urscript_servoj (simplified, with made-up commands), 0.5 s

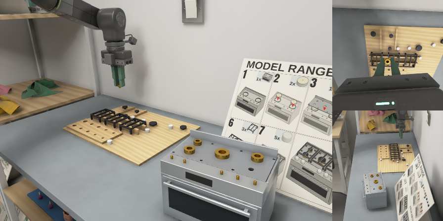R joints -4 57 52 0 71 7, 723 -15 147, 0 0 -100, -5 -100 0, 16. Torso joints 482. Base. Camera 5 -650 393, 80 49 -36, 51 -86 -4
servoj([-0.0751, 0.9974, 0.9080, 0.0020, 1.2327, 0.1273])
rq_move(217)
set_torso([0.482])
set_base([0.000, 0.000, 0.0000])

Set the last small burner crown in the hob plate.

servoj([0.0943, 0.8625, 1.0918, -0.0004, 1.1879, -0.0413])
rq_move(234)
set_base([0.000, 0.000, -0.0002])
